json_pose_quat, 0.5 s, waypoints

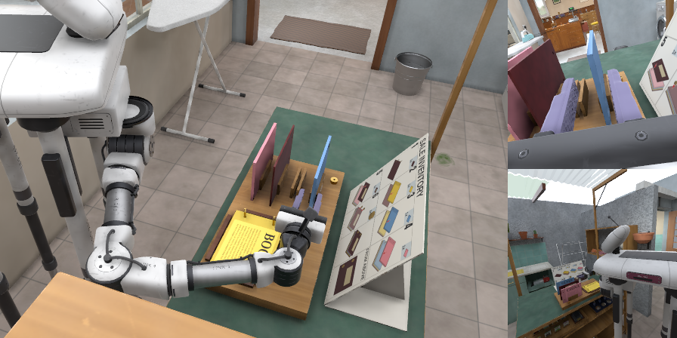R 689 -163 157, 40 92 2, 92 -40 -2, 34. Camera 437 -936 916, 10 75 -65, 99 -9 6
{"arm": {"position": [0.689, -0.163, 0.157], "rotation": [0.398, -0.589, -0.378, -0.594], "gripper": 0.034}}

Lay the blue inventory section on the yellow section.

{"arm": {"position": [0.697, -0.145, 0.155], "rotation": [0.392, -0.582, -0.384, -0.600]}}
